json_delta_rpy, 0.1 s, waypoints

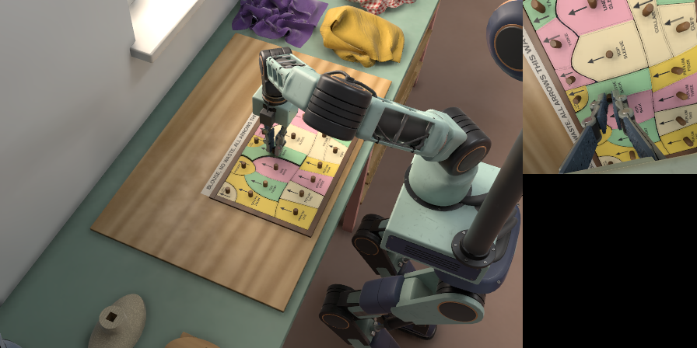R 435 -18 44, 0 0 -100, -100 7 0, 11. Base. Camera 62 887 1220, 25 -55 -80, -91 -42 0

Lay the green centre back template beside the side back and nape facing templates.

{"arm": {"position": {"x": 0.0, "y": 0.0, "z": -4.0}, "rotation": {"roll": 0.3, "pitch": 0.2, "yaw": 0.6}, "grip": 0.00}}
